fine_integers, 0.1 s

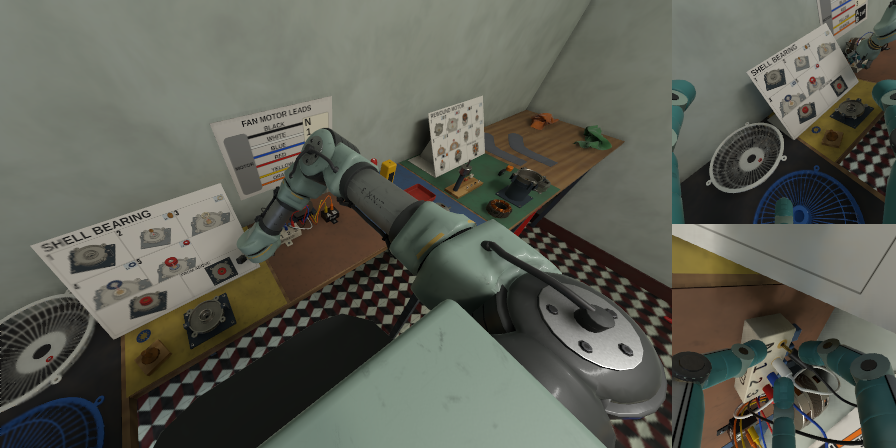R 632 -115 64, 65 -23 -72, 69 -22 69, 30, tips 0 -24 147, 19 11 147, -19 11 146. L 283 511 375, 80 -54 -25, -50 -84 21, 142, tips 0 82 147, 71 -41 147, -71 -41 147. Base. Head -33 48. Camera 91 -40 675, 57 -37 -74, -54 -84 0
63156,-11520,6444,19871,14409,5635,2968,0,-2420,14678,1901,1101,14668,-1945,1104,14636,28307,51053,37500,21258,-4094,15369,14210,0,8202,14656,7109,-4105,14653,-7109,-4106,14653,0,0,0,-5722,8291

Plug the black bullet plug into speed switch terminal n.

62397,-11081,10023,20848,15040,5377,3925,0,-2680,14673,2399,1405,14677,-2385,1379,14648,28300,51028,37510,21260,-4102,15383,14210,0,8202,14656,7110,-4106,14652,-7110,-4106,14652,2,7,1,-5703,8287
